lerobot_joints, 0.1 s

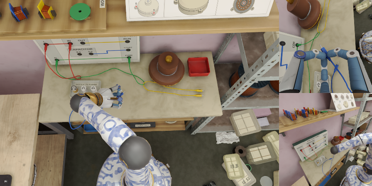R joints 35 9 71 119 126 -73 103, 448 34 122, 34 -57 -75, -60 48 -64, 6, tips 0 -7 130, 12 6 134, -12 3 134. Torso joints 478. Base. Camera 55 -16 1129, 36 -4 -93, -13 -99 -1
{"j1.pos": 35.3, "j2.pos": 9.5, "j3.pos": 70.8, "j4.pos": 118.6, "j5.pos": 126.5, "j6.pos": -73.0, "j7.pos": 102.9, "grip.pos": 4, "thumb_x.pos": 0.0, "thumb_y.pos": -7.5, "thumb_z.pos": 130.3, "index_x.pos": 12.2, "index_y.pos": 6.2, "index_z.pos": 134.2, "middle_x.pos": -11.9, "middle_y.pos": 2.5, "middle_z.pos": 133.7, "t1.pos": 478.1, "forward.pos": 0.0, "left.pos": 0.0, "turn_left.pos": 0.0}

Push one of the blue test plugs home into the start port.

{"j1.pos": 43.7, "j2.pos": 0.0, "j3.pos": 71.2, "j4.pos": 121.8, "j5.pos": 128.5, "j6.pos": -61.0, "j7.pos": 88.2, "grip.pos": 0, "thumb_x.pos": 0.0, "thumb_y.pos": -7.7, "thumb_z.pos": 130.7, "index_x.pos": 7.2, "index_y.pos": 3.3, "index_z.pos": 131.2, "middle_x.pos": -6.9, "middle_y.pos": 3.3, "middle_z.pos": 131.6, "t1.pos": 478.1, "forward.pos": 0.0, "left.pos": 0.0, "turn_left.pos": 0.0}
